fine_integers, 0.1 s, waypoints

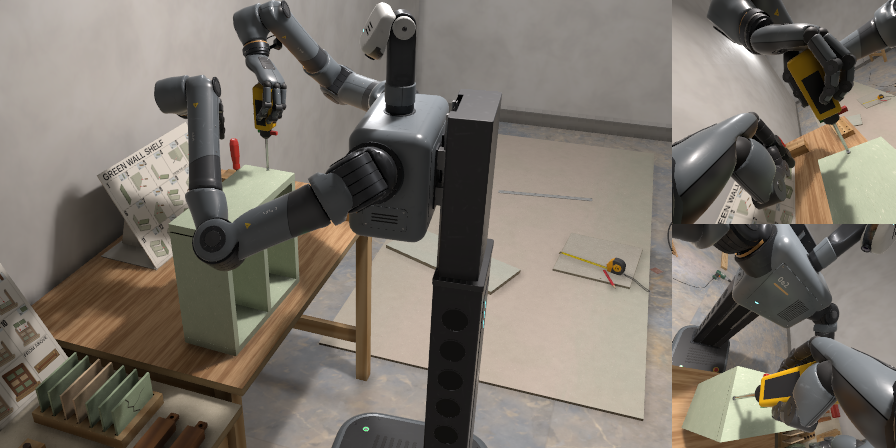R 393 -97 470, 18 20 -96, -82 57 -3, 38, tips 11 19 122, 26 70 124, 6 78 125, -14 65 120. L 493 -33 432, -5 -31 -95, -13 95 -30, 0, tips 23 -44 81, 23 -47 124, 6 -44 75, -13 -40 67. Base. Camera -254 1461 1092, 26 -84 -48, -96 -28 -1
39327,-9733,46957,-13373,25568,1406,3826,1109,1916,12242,2563,7005,12449,560,7780,12469,-1418,6467,12018,49301,-3260,43179,1808,-30269,4727,0,2331,-4414,8052,2346,-4693,12371,560,-4369,7482,-1312,-4046,6694,0,0,0

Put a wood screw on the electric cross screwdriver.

39752,-9695,45746,-13146,25677,1442,2461,2410,7495,9386,2269,3473,10971,560,5705,11852,-1418,5867,11818,49535,-3242,43048,1760,-30237,4673,0,2345,-4465,8059,2353,-4678,12404,560,-4369,7472,-1306,-4047,6685,10,-2,-2
